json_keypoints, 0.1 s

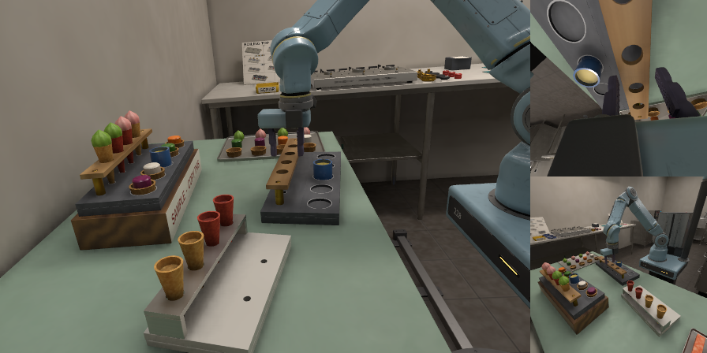R 505 -109 946, 0 0 -100, 99 -17 0, 46. Base. Camera 531 637 1186, 6 -93 -37, -100 -3 -8
{"arm": {"points": [504.7, -109.5, 1065.9, 472.4, -103.8, 945.8, 537.7, -115.0, 946.0]}, "base": [0.0, 0.0, 0.000]}

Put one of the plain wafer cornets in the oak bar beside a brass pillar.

{"arm": {"points": [515.0, -84.5, 1076.2, 482.5, -77.5, 956.3, 547.3, -91.0, 956.2]}, "base": [0.0, -0.3, 0.000]}
